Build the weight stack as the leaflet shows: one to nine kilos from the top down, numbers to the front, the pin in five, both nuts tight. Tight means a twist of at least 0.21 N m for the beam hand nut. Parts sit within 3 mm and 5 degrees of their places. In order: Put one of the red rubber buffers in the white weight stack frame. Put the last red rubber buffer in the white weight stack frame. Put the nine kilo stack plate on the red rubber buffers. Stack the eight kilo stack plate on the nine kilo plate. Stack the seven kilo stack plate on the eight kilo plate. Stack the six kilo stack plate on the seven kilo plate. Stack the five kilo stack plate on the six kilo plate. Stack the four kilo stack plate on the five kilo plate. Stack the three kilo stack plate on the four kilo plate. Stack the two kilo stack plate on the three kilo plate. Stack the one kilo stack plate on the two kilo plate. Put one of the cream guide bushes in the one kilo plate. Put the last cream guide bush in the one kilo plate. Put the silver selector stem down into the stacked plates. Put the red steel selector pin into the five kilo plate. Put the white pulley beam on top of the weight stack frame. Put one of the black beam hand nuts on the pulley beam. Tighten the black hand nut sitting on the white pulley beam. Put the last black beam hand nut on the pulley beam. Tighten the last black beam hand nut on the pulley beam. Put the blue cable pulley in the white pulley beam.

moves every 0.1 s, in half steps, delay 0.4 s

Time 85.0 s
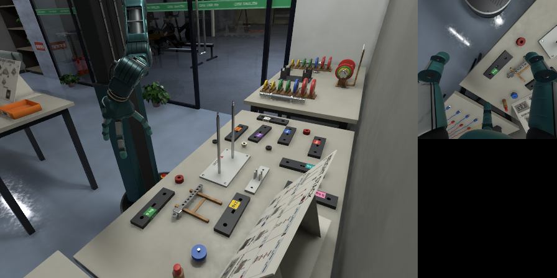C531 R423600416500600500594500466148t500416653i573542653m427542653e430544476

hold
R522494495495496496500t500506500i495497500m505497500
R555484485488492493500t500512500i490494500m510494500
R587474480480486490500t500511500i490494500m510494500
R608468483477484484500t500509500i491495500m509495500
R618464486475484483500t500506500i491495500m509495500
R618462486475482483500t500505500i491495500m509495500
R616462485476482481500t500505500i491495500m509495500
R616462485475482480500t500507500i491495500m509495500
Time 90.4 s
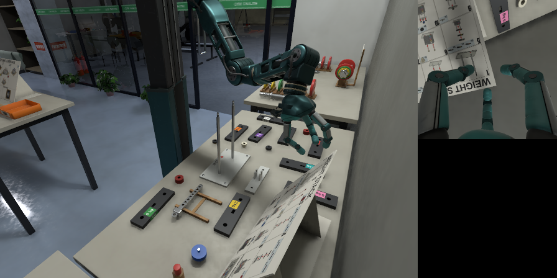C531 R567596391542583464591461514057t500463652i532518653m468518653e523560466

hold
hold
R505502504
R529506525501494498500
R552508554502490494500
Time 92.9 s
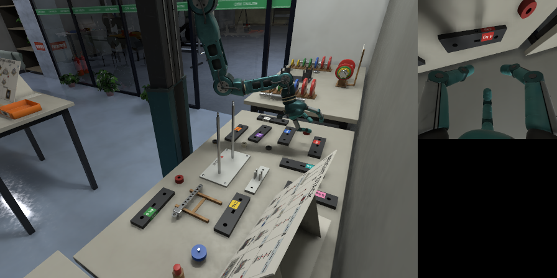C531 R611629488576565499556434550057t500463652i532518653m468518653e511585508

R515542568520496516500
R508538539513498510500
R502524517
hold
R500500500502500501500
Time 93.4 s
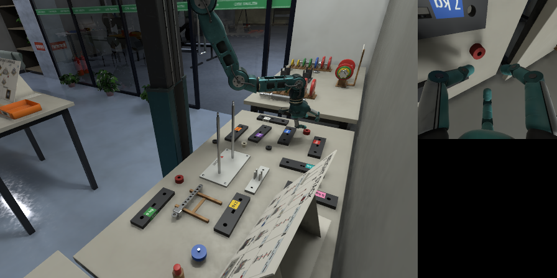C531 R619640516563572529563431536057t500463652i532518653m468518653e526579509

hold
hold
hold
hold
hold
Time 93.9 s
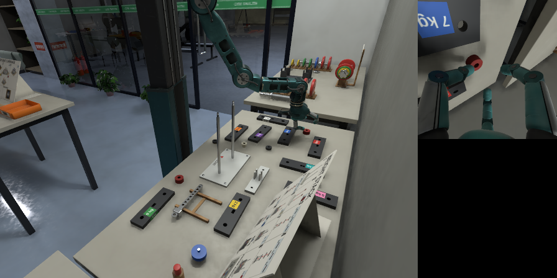C531 R619645520560573532565432534057t500463652i532518653m468518653e531577510

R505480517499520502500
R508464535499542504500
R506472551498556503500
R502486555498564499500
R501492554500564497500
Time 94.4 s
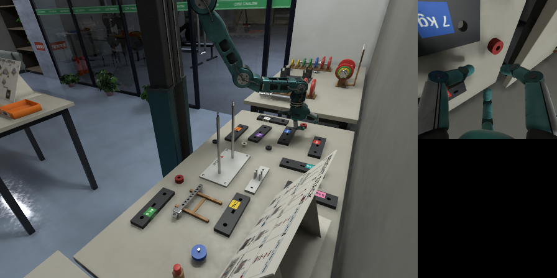C531 R619644520561573531566432532057t500463652i532518653m468518653e531577510

R500492548501560498500
R496492538501548498500
R495492526501534498500
R494496513500518500500
hold
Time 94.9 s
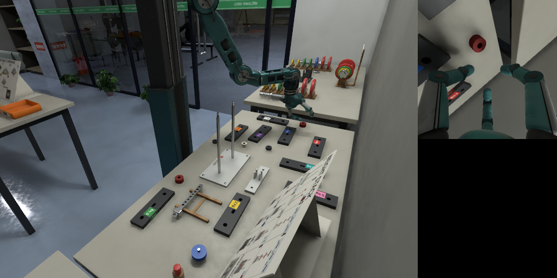C531 R621639533567574494573432494057t500463652i532518653m468518653e530577520

hold
hold
R500504500
R500516500e498518499
R500530500e498534499
R500534500e498538499
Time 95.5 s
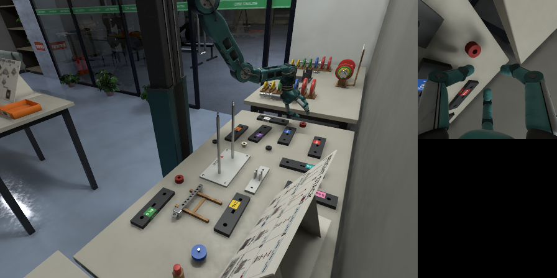C531 R620637537565573479570432479057t500463652i532518653m468518653e532575525

R503524500e500528500
Re500512500
R500500500
hold
hold
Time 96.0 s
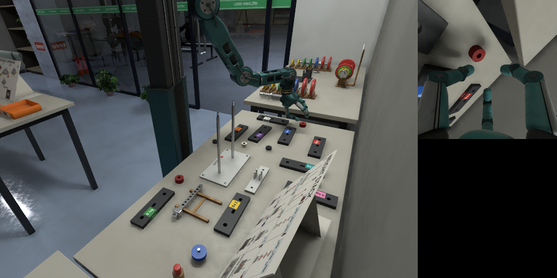C531 R620643537565573480570432479057t500463652i532518653m468518653e532581525

hold
Rt500515500i502501500m498501500
Rt500514502
Rt500524493
Rt500531482
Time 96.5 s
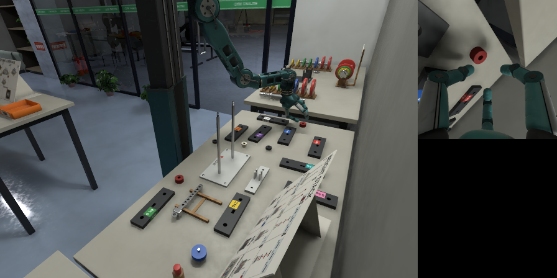C531 R620644537565573480570432479057t500463652i532518653m468518653e532582525

Rt500530480
Rt500523482
Rt500518485
Rt500516486
Rt500514481
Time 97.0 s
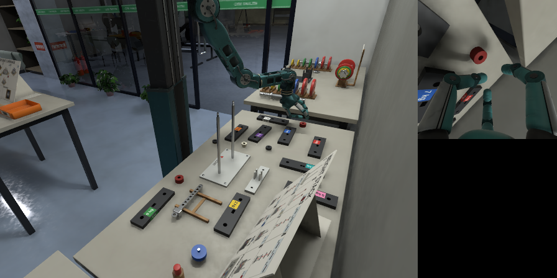C531 R620644537565573480570432479037t500497641i534519653m466519653e532582525

Rt500510486
Rt500505491
Rt500501494
R500504503
R500526513501500498500t500500495
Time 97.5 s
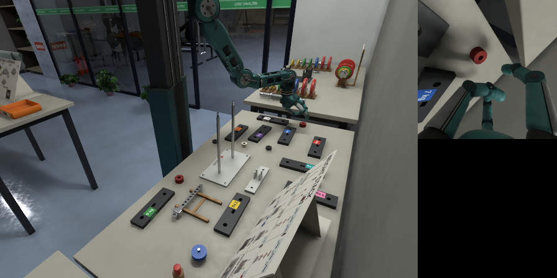C531 R620644537565573480570432479052t500526615i534519653m466519653e532582525

R500546526t500500496
R500554523
R500552513
R501542506
R499532502t500500501
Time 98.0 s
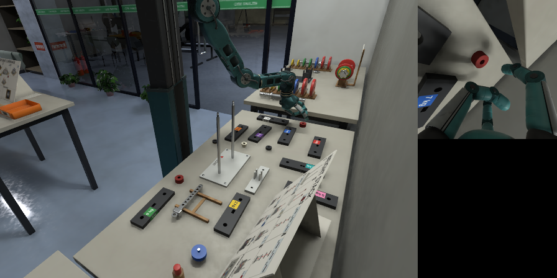C531 R620648539565573480570432478054t500528605i534519653m466519653e533582525

R498516499
Rt500501502
R500500500t500501502
Rt500501502
hold
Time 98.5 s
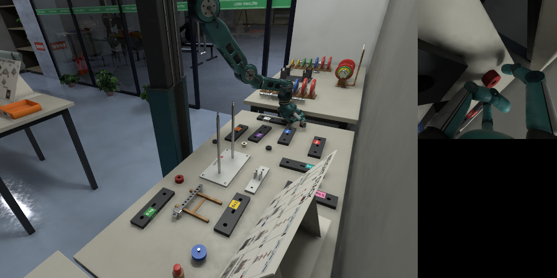C531 R620659542565573480570432478054t500529604i534519653m466519653e538578529

Ri492495500m508495500
Ri489494501m511494501
Ri489494500m511494500
Ri491495499m509495499
Ri492495498m509495498
Ri487493497m513492497
hold
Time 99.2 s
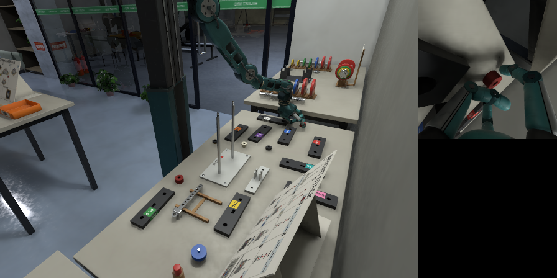C531 R620660542565573480570432478047t500530606i528516653m472516653e538578529

hold
hold
hold
R500484500
R500464500
R501448498
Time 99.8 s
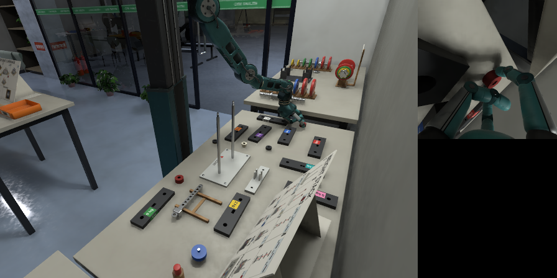C531 R620659542566573480570432478039t500530606i523513654m477513655e538578529

R501442498
R500450500
R500462500
R500480500
hold
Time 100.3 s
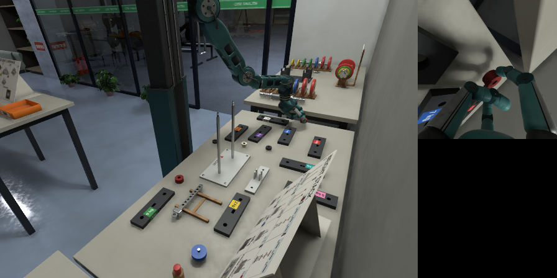C531 R620651542565573480570432478039t500530606i524514655m477513655e535581527

R500498500
hold
R502496497500502500500
R514476478501510498500
R531452458501516496500
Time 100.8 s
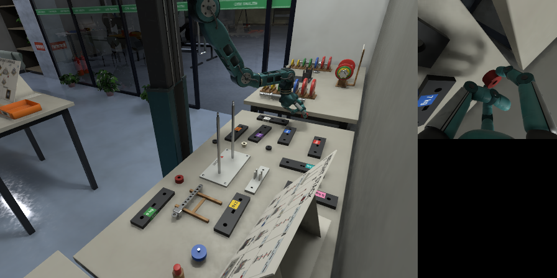C531 R620644542565573480570432478039t500530606i524514655m477513655e533582527

R540434440502520494500
R544424428503524492500
R541424428503526487500
R536430434504522482500
R526446447504518482500
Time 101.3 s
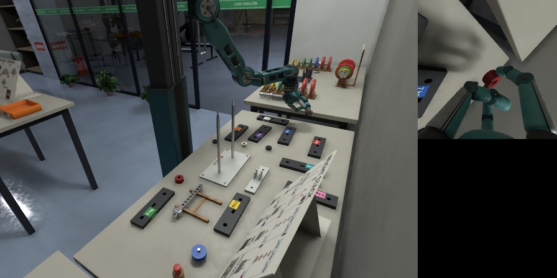C531 R624637535565572475566431472039t500530606i524514655m477513655e535581526

R517462462503514487500
R509480479
R505492494500502497500
hold
hold
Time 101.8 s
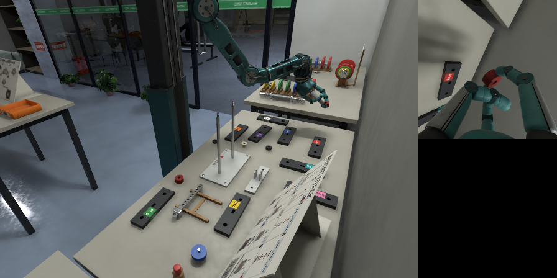C531 R633619518568565465550425457039t500530606i524514655m477513655e539579520

hold
hold
R500496500
R500486500e498486499
R500472500e498470499
R498460499e500460500
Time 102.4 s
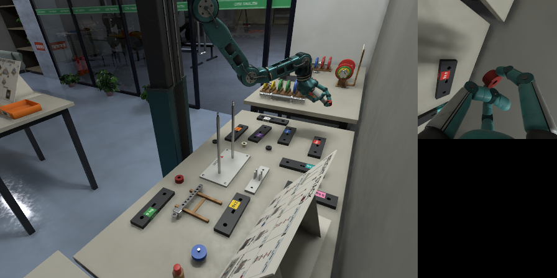C531 R634617516568563464548424456039t500530606i524514655m477513655e539579519

R497450500e500458500
R500450500e502458501
R500456500e502460501
R500462500e500460500
R500462500e500460500
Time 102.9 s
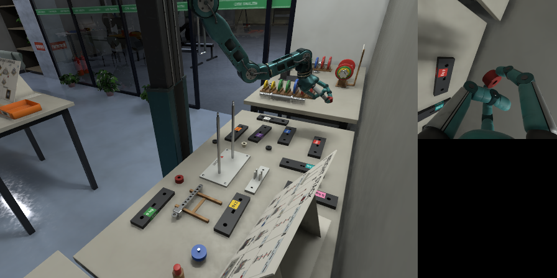C531 R634611516568563464548424456039t500530606i524514655m477513655e539574519

R500460500e500460500
R500462500e500460500
R500462500e500460500
R500460500e500460500
R500464500e498460499
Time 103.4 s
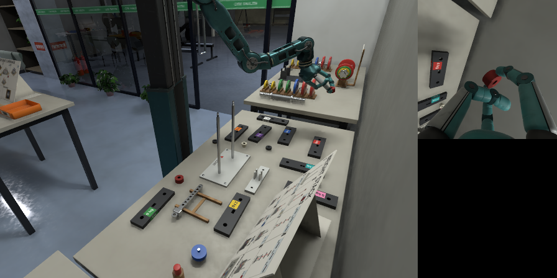C531 R634599516568563464548424456039t500530606i524514655m477513655e539562519

R500476500e497466500
hold
hold
R500500500
hold
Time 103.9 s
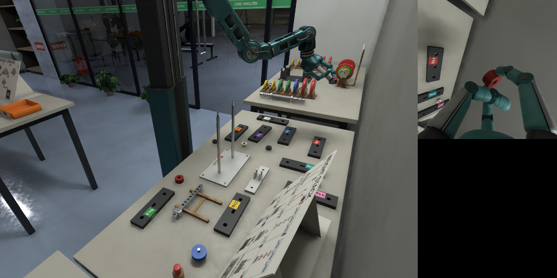C531 R634588516568563464548424456039t500530606i524514655m477513655e539551519

hold
B499500502
B495500509
B489500522
R498498503 B483499536
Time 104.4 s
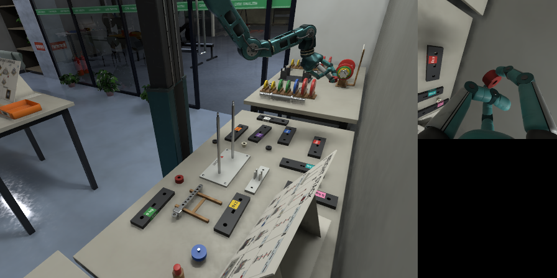C531 R634588516568563464548424456039t500530606i524514655m477513655e539549519

R493496505 B477499548
B472499557
R495496503 B468498565
B465498572
B463498573
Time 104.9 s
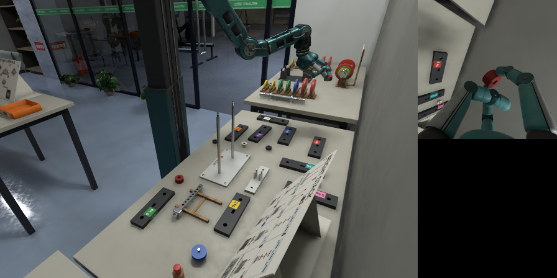C531 R631588527570564468551424459039t500530606i524514655m477513655e535549525

B463498573
B465498572
B468498567
B472498558
R504502498 B476499548
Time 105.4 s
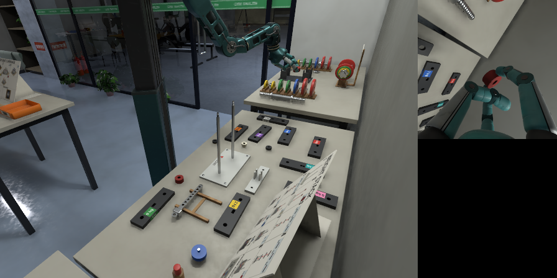C531 R605587570576563486559424473039t500530606i524514655m477513655e513549543

B482499535
B488499524
R504502498
R505502497 B495500495
R507502498 B488500482
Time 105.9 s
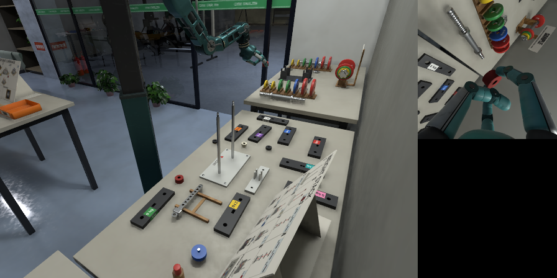C531 R572587602577563505563423488039t500530606i524514655m477513655e490549555

B478500469
R494494495 B470501457
B462501445
B456502437
R498498499 B451503430
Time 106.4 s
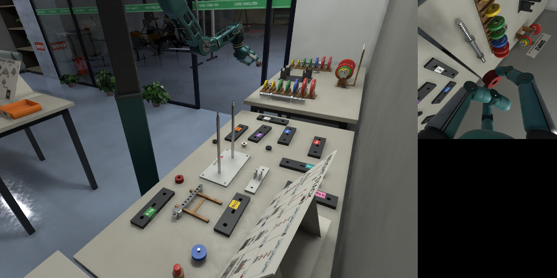C531 R566588603577564506564424489039t500530606i524514655m477513655e484549554

B447503424
B446504423
B446504422
B448504426
B451503432
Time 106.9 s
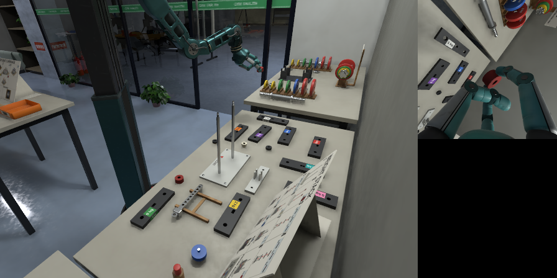C531 R560587568577563490560424476039t500530606i524514655m477513655e470549537

B456503440
B462502448
B470502459
R503502502 B479501471
B489501485
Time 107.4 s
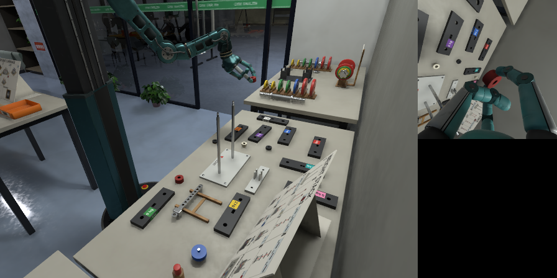C531 R540587525571563470551424460039t500530606i524514655m477513655e446549520

R505504504
R506504502
hold
hold
hold
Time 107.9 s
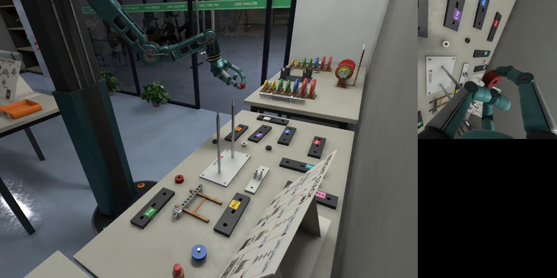C531 R526587506566563460545424454039t500530606i524514655m477513655e432549515

hold
hold
hold
hold
hold
